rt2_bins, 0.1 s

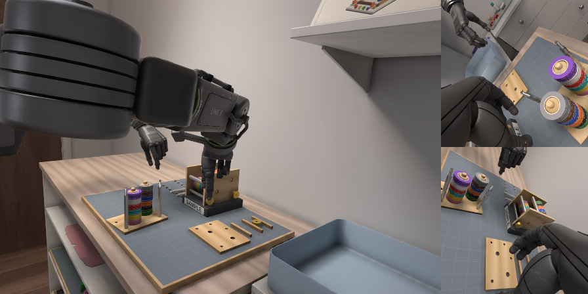R 411 -324 191, 0 0 -100, 62 79 0, 53, tips 13 6 104, 20 72 105, 5 72 105, -8 34 56, -18 32 50. L 456 -17 169, 18 -2 -98, 6 100 -1, 18, tips 13 -19 105, 13 -62 105, 5 -37 63, -9 -34 55, -18 -33 50. Base. Camera 19 -768 401, 67 71 -20, 73 -68 6

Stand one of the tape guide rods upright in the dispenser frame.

0 128 128 128 128 128 128 85 128 128 128 128 128 128 128 128 128 128 128 128 128 128 128 143 136 119 127 120 129 209 128 125 128 128 131 128 128 128 128 128 128 128 128 128 128 128 128 128
